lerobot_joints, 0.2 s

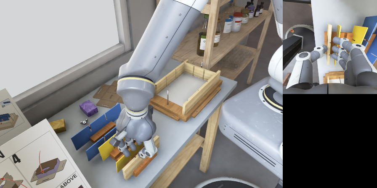R joints -76 25 -14 128 -2 28 36, 275 375 103, 9 3 -100, 96 27 9, 14, tips 0 -20 176, 30 17 178, 0 17 178, -30 18 178. Torso joints 805. Camera -114 569 675, 67 -39 -62, -55 -84 -6
{"j1.pos": -75.7, "j2.pos": 24.9, "j3.pos": -14.4, "j4.pos": 127.8, "j5.pos": -2.2, "j6.pos": 28.3, "j7.pos": 35.7, "grip.pos": 9, "thumb_x.pos": 0.0, "thumb_y.pos": -20.0, "thumb_z.pos": 175.9, "index_x.pos": 30.3, "index_y.pos": 17.3, "index_z.pos": 178.4, "middle_x.pos": 0.0, "middle_y.pos": 17.4, "middle_z.pos": 178.1, "ring_x.pos": -30.3, "ring_y.pos": 17.8, "ring_z.pos": 178.2, "t1.pos": 804.7}

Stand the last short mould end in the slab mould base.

{"j1.pos": -74.9, "j2.pos": 26.7, "j3.pos": -13.6, "j4.pos": 127.7, "j5.pos": -1.1, "j6.pos": 26.2, "j7.pos": 35.7, "grip.pos": 9, "thumb_x.pos": 0.0, "thumb_y.pos": -19.9, "thumb_z.pos": 175.9, "index_x.pos": 30.3, "index_y.pos": 18.0, "index_z.pos": 178.5, "middle_x.pos": 0.0, "middle_y.pos": 17.2, "middle_z.pos": 178.2, "ring_x.pos": -30.3, "ring_y.pos": 17.7, "ring_z.pos": 178.2, "t1.pos": 804.7}
